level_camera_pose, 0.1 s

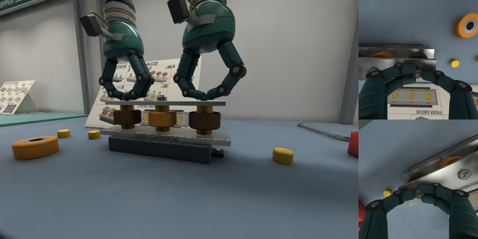R 47 -1 235, 0 100 0, -77 0 64, 7, tips 0 -13 129, 12 9 129, -12 12 131. L -117 -1 287, 1 100 1, -95 1 32, 8, tips 0 14 129, 12 -12 130, -12 -11 130. Base. Camera 101, 0 14 99, 100 0 0
R512500309500600500423500564007t500500500i500500500m500500500 L471500322501600501405501532008t500500500i500500500m500500500 B500500500

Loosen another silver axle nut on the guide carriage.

R512500309501600500425501566000t500500499 L471500322500600501406500533000
